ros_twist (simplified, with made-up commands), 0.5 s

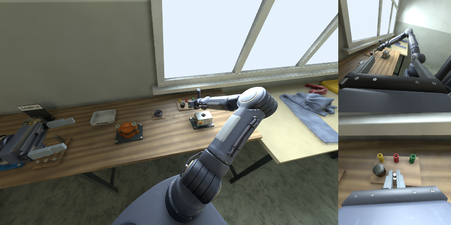R 509 -579 64, 74 -20 -64, -26 -97 0, 9. L 403 116 362, -20 -98 -7, -97 19 12, 110. Base. Camera 39 -47 675, 57 -39 -72, -57 -82 0

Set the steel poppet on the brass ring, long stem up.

right_twist: {linear: {x: -0.163, y: 0.024, z: 0.116}, angular: {x: 0.00, y: 0.00, z: -0.18}}
right_gripper: {position: 0.000}
left_twist: {linear: {x: 0.000, y: 0.000, z: 0.000}, angular: {x: 0.00, y: 0.00, z: 0.00}}
left_gripper: {position: 0.110}
cmd_vel: {linear: {x: 0.000, y: 0.000}, angular: {z: 0.000}}
